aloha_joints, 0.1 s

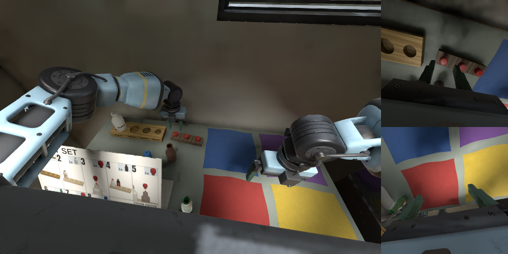R joints 126 49 -122 134 -91 69 -98, 330 -204 983, 0 0 -100, 0 -100 0, 110. L joints 106 16 -121 62 107 -64 41, 587 151 885, 0 0 -100, -1 -100 0, 45. Torso joints 486. Base. Head 8 48. Camera 133 11 1407, 66 9 -74, 14 -99 0
[1.854, 0.273, -2.105, 1.074, 1.860, -1.118, 0.721, 0.41, 2.202, 0.848, -2.122, 2.343, -1.583, 1.212, -1.711, 1.00, 0.486, 0.000, 0.000, 0.000, 0.139, 0.836]

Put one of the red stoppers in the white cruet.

[1.839, 0.270, -2.104, 1.064, 1.853, -1.108, 0.719, 0.41, 2.202, 0.849, -2.122, 2.343, -1.584, 1.212, -1.712, 1.00, 0.486, 0.000, 0.000, 0.000, 0.139, 0.836]
